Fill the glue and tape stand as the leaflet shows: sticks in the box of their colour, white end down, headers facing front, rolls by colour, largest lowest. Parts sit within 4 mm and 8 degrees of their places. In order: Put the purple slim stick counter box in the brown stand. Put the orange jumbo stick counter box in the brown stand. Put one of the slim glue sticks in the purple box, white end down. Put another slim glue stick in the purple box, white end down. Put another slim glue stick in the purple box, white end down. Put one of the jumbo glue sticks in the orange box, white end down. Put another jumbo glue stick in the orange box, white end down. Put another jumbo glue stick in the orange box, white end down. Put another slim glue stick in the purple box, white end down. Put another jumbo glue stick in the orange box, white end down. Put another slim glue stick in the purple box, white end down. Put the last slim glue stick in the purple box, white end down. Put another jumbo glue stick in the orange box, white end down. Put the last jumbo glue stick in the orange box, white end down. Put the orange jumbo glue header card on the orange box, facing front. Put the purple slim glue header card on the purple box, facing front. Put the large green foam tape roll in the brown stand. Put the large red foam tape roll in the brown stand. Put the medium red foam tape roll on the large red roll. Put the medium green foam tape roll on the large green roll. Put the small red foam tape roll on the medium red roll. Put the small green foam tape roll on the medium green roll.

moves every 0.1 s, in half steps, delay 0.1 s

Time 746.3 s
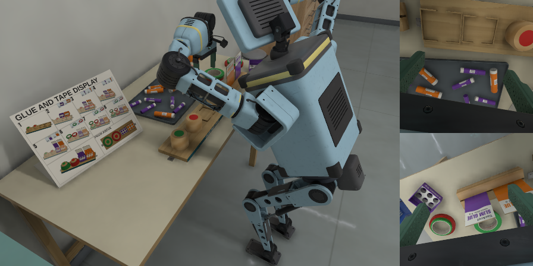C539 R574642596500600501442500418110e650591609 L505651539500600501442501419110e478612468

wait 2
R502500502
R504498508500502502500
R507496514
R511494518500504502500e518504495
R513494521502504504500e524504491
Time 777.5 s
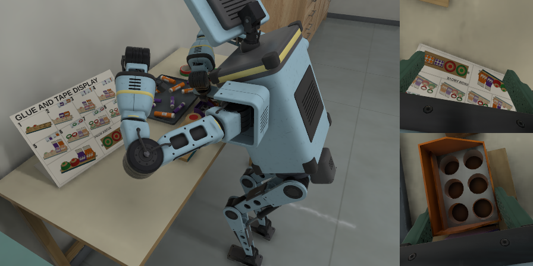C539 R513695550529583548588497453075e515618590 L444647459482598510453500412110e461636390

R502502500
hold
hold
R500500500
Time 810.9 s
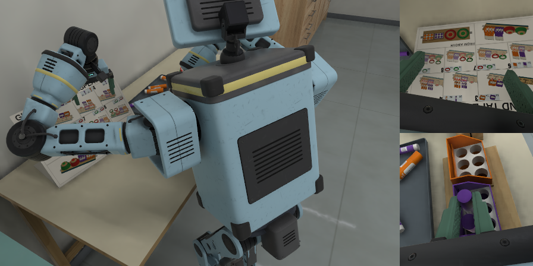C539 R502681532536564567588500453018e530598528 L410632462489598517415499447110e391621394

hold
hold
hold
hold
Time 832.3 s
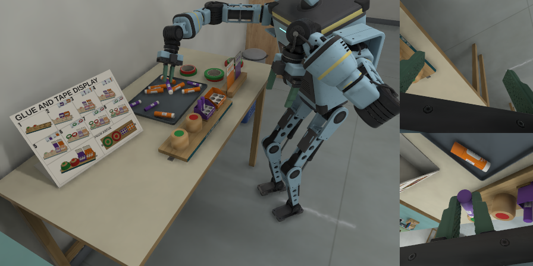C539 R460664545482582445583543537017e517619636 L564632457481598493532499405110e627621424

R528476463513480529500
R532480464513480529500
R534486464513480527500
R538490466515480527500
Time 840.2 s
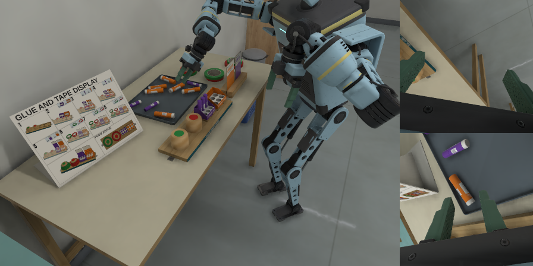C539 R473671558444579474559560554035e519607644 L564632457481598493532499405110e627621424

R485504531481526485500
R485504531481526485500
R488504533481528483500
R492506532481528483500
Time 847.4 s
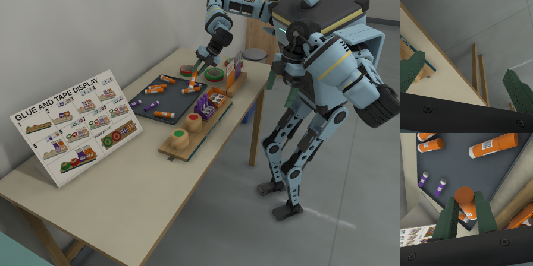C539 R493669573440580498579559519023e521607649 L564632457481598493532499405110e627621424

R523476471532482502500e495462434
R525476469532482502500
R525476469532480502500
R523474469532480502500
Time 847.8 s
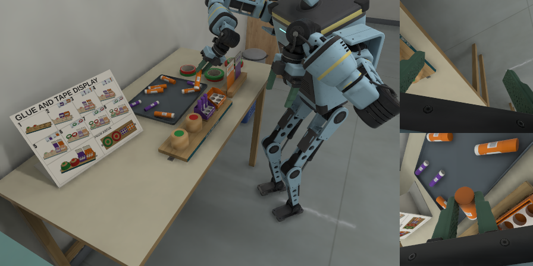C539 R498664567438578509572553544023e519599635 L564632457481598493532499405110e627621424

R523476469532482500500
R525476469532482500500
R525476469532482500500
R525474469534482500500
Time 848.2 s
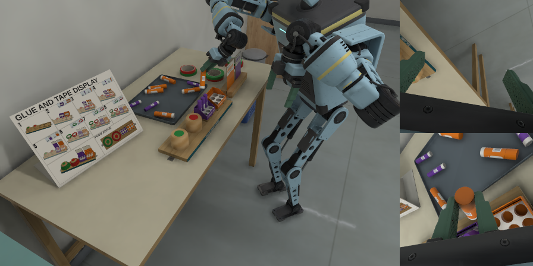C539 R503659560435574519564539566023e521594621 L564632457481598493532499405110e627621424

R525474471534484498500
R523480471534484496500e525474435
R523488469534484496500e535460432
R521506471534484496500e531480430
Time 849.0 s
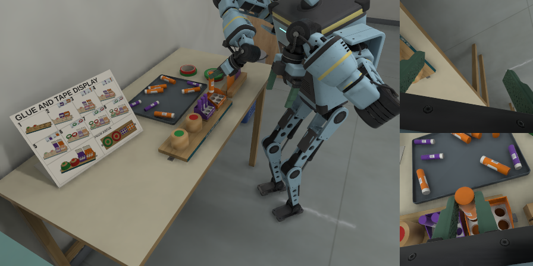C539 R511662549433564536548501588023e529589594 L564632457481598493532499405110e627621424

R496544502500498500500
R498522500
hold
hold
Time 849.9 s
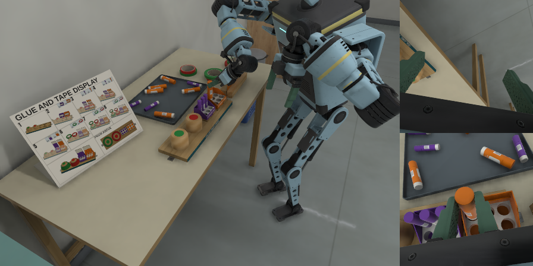C539 R509672549432564536547499588023e528597591 L564632457481598493532499405110e627621424

R498510500
R500510500
R500508500
R500508500
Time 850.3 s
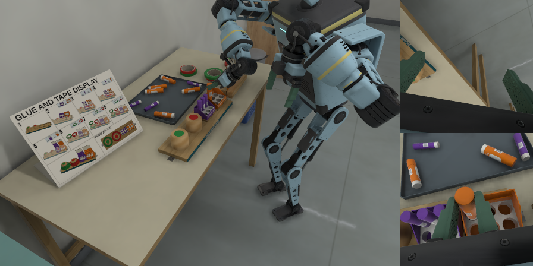C539 R508674549433564537547499588023e528598590 L564632457481598493532499405110e627621424

R500508500
R502508500
hold
R500502500
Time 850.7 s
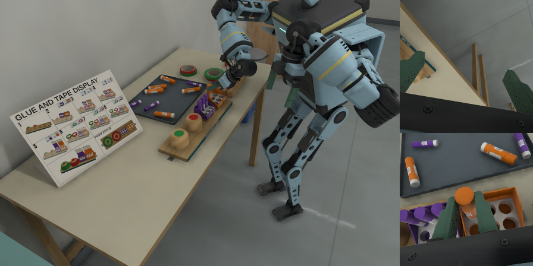C539 R509676549433564537547499588023e527600590 L564632457481598493532499405110e627621424

hold
hold
R500506500
R500512500e502504494
R500514500e504502492
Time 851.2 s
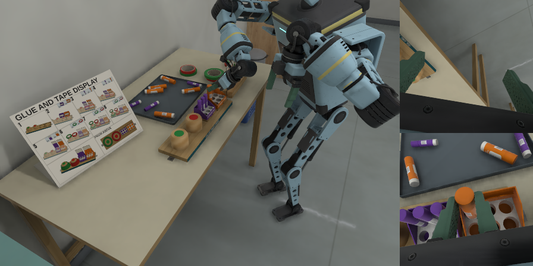C539 R508677549433564537547499588023e527600589 L564632457481598493532499405110e627621424

R500510500
R502508500
R500508500500500500510
R500504500500500500507
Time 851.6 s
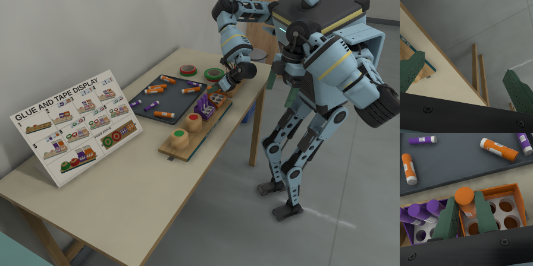C539 R509679549432564537547499588023e528601588 L564632457481598493532499405110e627621424

hold
hold
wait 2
R506480496
R510460494
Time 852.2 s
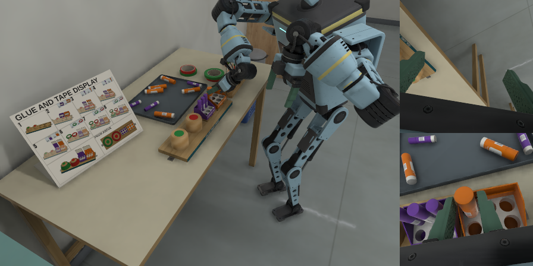C539 R509679549433564537547499588030e528601588 L564632457481598493532499405110e627621424

R510450498494506502500
R506454506486514505506
R495472512480518507500
R485494521476522507500
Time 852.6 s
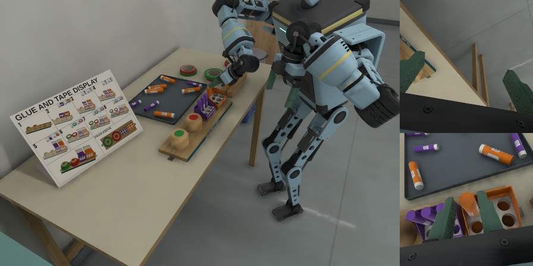C539 R511670548433565537551504586036e528596590 L564632457480598493532499405110e627621424

R481506525474526509500
R479510525472526509500
R479510523472526509500e488500533
R481510525474526509500
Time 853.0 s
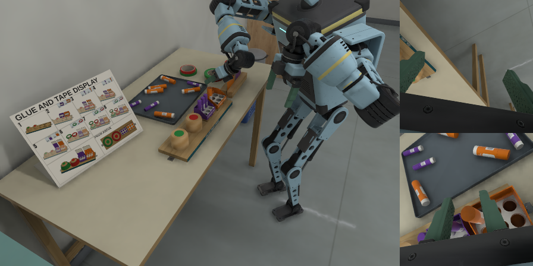C539 R507670553435567536565524572036e525596597 L564632457481598493532499405110e627621424

R481508525476526509500
R479510525474526507500
R479510525474526507500
R479510525476528509500
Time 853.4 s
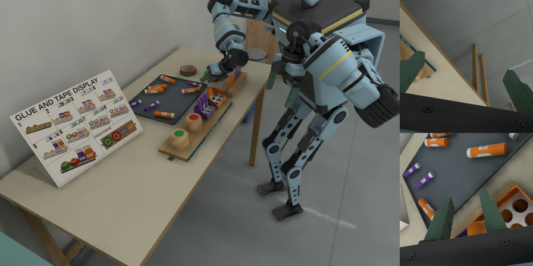C539 R503672559438570535575541552036e522597604 L564632457480598493532500405110e627621424

R479510523476528509500
R481510523476526509500
R481508525476526507500
R479508525474528507500
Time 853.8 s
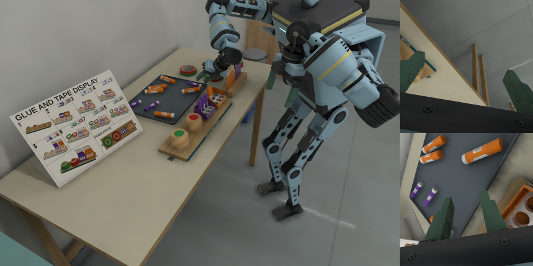C539 R498674564440572535580553526036e520600612 L564632457481598493532500405110e627621424

R479510525476528509500e494508534
R481510525478528509500e495506528
R479510525476530507500e496510532
R479510525476530507500e496512532
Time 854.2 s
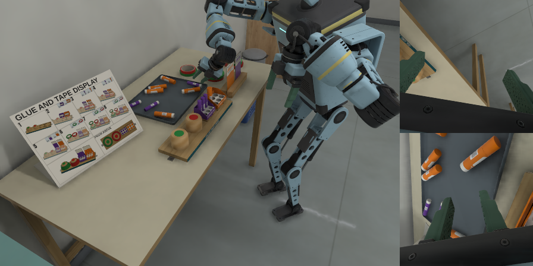C539 R494676570443575534579561498036e518602619 L564632457481598493532499405110e627621424

R479508525478528509500
R481510525478528509500
R481506523478530507500
R481510525478530507500
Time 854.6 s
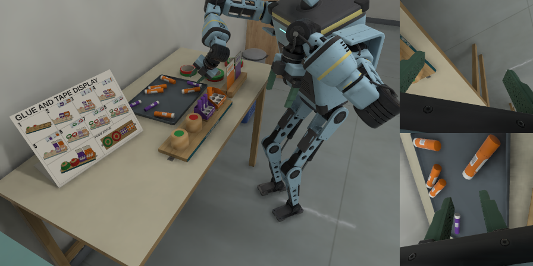C539 R489678575446577533572563470036e518605626 L564632457480598493532499405110e627621424

R479510525478530507500
R479510525478530507500
R479510525480530509500
R481510525480530509500e501510526
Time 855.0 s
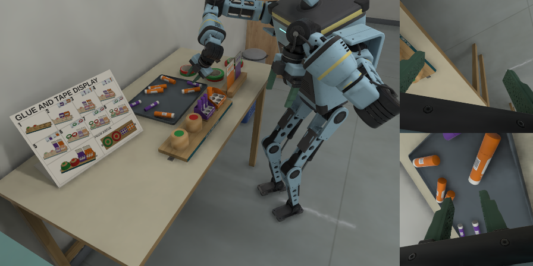C539 R485680580450580532559559444036e517608633 L564632457480598493532499405110e627621424

R481508523478530507500e503506526
R479508525480530507500
R479510525480530507500
R481514525480532507500
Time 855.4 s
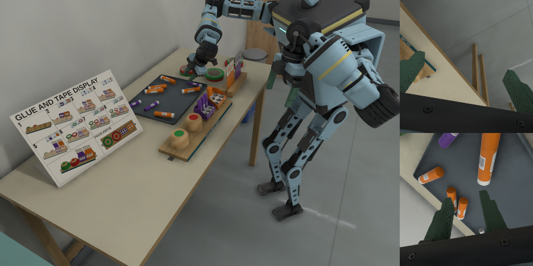C539 R480682586452582531540552424036e518610639 L564632457480598493532500405110e627621424

R479508525480532507500
R481508525482532507500
R481510525482532507500
R481510523482532507500e505506520
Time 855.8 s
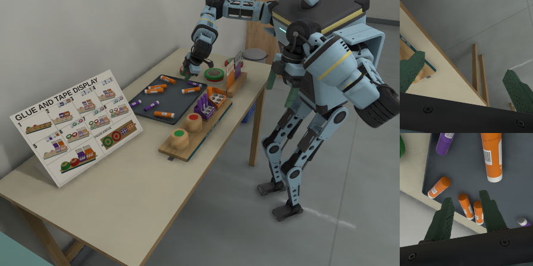C539 R476684591456584530517541410036e519614644 L564632457481598493532499405110e627621424

R481510525482532507500
R481510525482532507500
R481510525482532507500
R479508525482532507500
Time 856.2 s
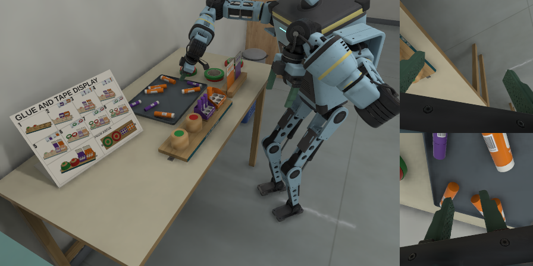C539 R472687597459586529492528405036e520616648 L564632457481598493532499405110e627621424

R479510525482532507500
R481510525484534507500
R481508523484534507500e502506510
R481508523484532507500e502504510
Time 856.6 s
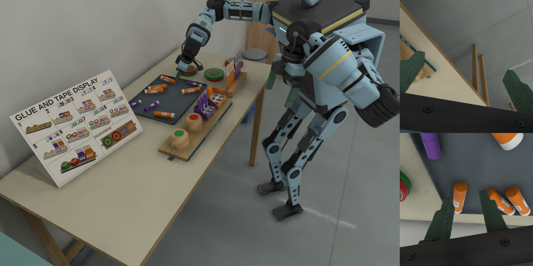C539 R467689602462588528466515407036e521620652 L564632457481598493532499405110e627621424

R483508523486530505500
R485508521488526505500
R487506515490520504500
R490504510494514502500
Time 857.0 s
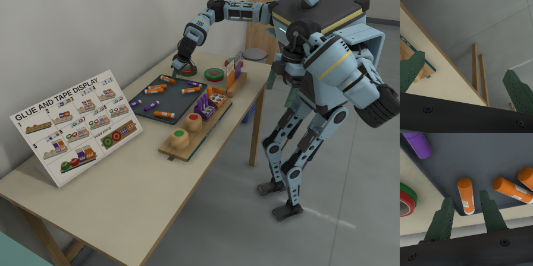C539 R464690607464589527445504416036e521621654 L564632457480598493532499405110e627621424

R496502506496508502500
hold
R500500500500500500500
hold
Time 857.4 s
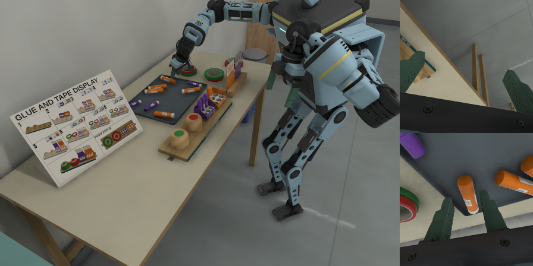C539 R462691609465590526439500421036e522622655 L564632457481598493532499405110e627621424

R500500500502500500500
R496504502504500504500
R492508504506500510500
R490510506509500514500
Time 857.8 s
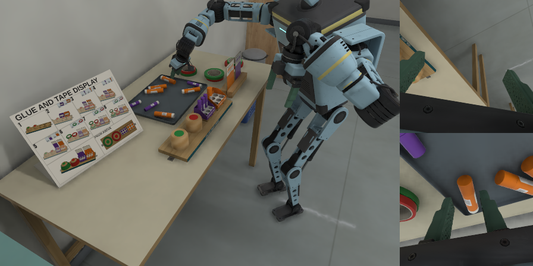C539 R462691609464589528439500421036e521622655 L564632457481598493532499405110e627621424

R490510508511500514500
R490510508511500514500
R490512506511500514500
R492520504509500514500
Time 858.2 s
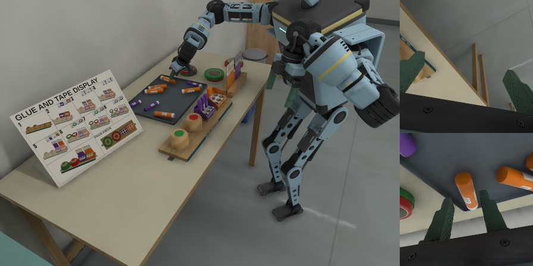C539 R460694611456583535439500421036e521623653 L564632457481598493532499405110e627621424

R494530504506500510500e495510486
R496532504504498506500
R498528500
R502518500500500500500
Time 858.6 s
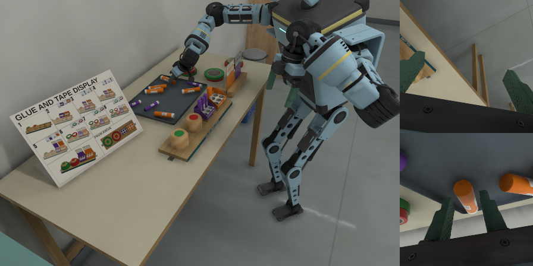C539 R458699611450577539439500421036e520626651 L564632457481598493532499405110e627621424

hold
hold
R500500500500500500496
hold
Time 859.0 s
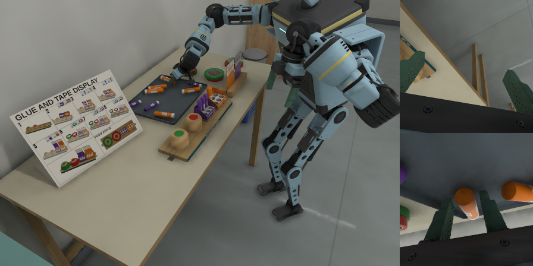C539 R459702611450577539439500421036e520627650 L564632457480598493532499405110e627621424

R500500500500500500496
hold
R500500500500500500496
hold
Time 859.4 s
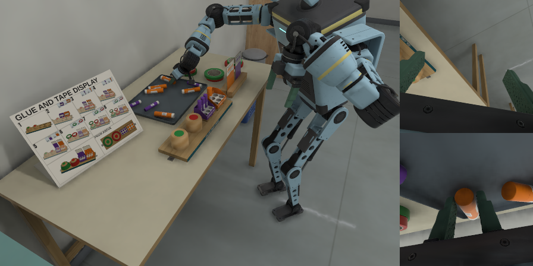C539 R459702611450577539439500421025e520627650 L564632457481598493532499405110e627621424

R500500500500500500496
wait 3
R500480500500500500496
R500456500
R506432494494502498500
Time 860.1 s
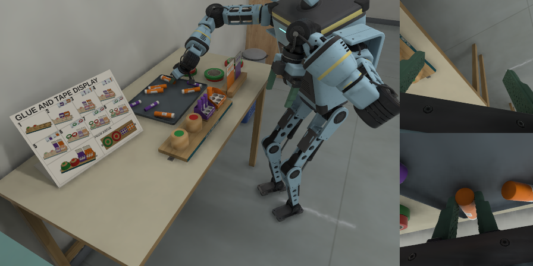C539 R459700611450577539439500420023e520627651 L564632457481598493532499405110e627621424

R517418483488504495500e507456520
R529410473482506491500e509452522
R540410462473506487500e509460522
R546420456469508485500e511466524
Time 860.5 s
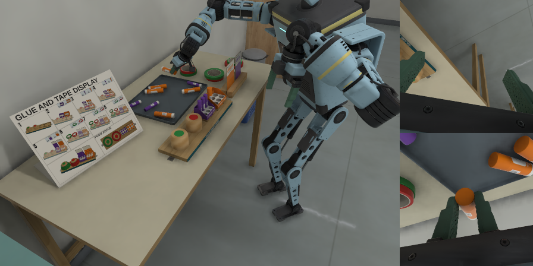C539 R462683608453582532438495422023e522618655 L564632457480598493532499405110e627621424

R550422454467510486500
R550432452467510484500
R552444450467510482500
R552454450467510482500
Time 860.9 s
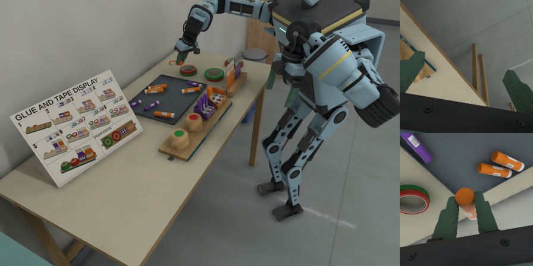C539 R473666598464592514432484429023e524612659 L564632457481598493532499405110e627621424

R550464452469510481500
R552474451469510481500e504496508
R552482450469510481500e504500510
R552488450469510479500e502504506
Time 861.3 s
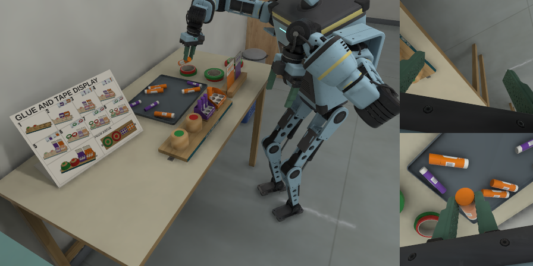C539 R485657587477597493424478439023e525611661 L564632457481598493532499405110e627621424

R552496451469510477500
R552500451469510479500
R552504451471510479500
R552504451471508477500
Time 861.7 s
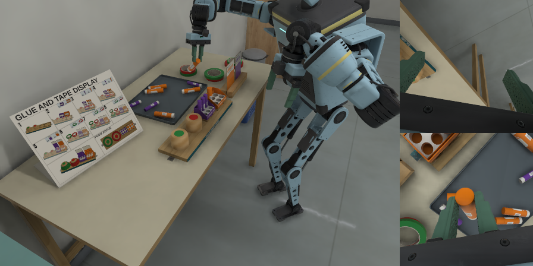C539 R496656576491595471416477450023e525613663 L564632457481598493532499405110e627621424

R552504451471508477500
R552508451471508475500
R552510451473508475500
R552510453473508475500e502524504
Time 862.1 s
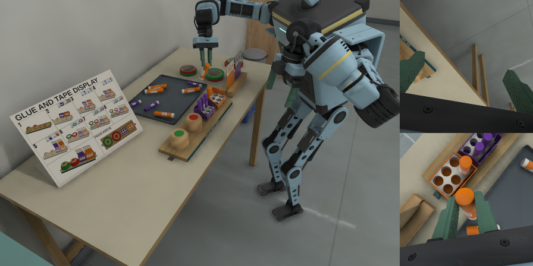C539 R508657565505587452410483460023e526619664 L564632457481598493532499405110e627621424

R552512453473508475500
R550518454473508475500
R544524458475506475500
R507536484481504481500
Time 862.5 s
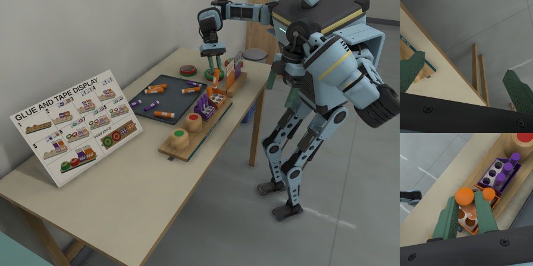C539 R519660554517574434405493469023e526625665 L564632457481598493532499405110e627621424

R470544507487502487500
R459538518
R469526517
R484512509
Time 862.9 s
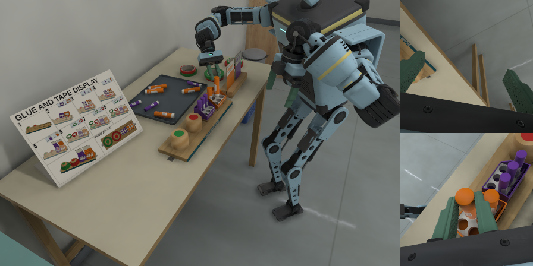C539 R516668554523564427404500471023e528634666 L564632458481598493532499405110e627621424

R494504502
hold
hold
R496504500
